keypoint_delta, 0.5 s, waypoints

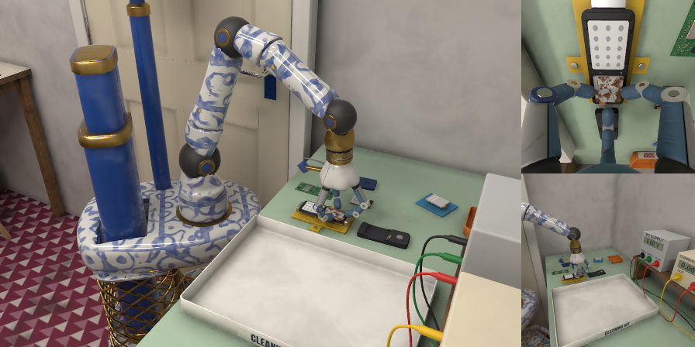R 182 672 911, 7 100 -5, 85 -3 53, 36, tips 0 -29 133, 24 15 133, -19 11 130. Base. Camera 698, 0 52 85, 100 1 0

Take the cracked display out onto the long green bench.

R500475500513499508488500493t500505498i496497498m499500500 B500500500
